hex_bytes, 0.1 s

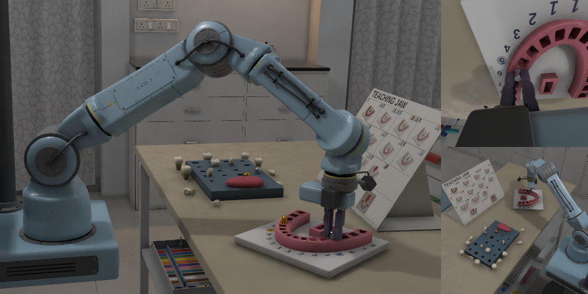R 241 438 1177, 0 100 0, -79 0 61, 10. Base. Camera 494, 1 23 97, 100 -3 0

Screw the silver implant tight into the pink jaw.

81080480E7EA7FAAAFFFF800800800
